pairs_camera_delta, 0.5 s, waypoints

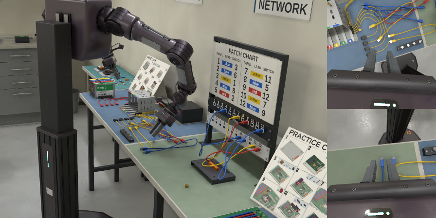R -51 116 1877, -63 78 -1, -40 -30 87, 23. L -253 -180 2158, 39 87 31, 4 32 -95, 23. Base. Camera 805, 4 -95 -31

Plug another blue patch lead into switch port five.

R: position x=-18 y=+82 z=+19 rotation rx=+0.2 ry=+0.2 rz=+0.0 grip=+1 | L: position x=+0 y=+0 z=+0 | base forward=+0 left=+0 turn_left=+0.0
